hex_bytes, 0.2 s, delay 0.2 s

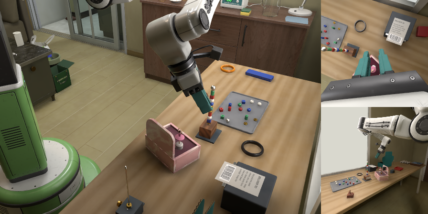R 121 420 630, 49 87 -1, -1 0 -100, 24. Base. Camera 1413, 0 56 83, 100 0 0

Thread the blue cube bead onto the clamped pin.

938655934800800800BE6800800800
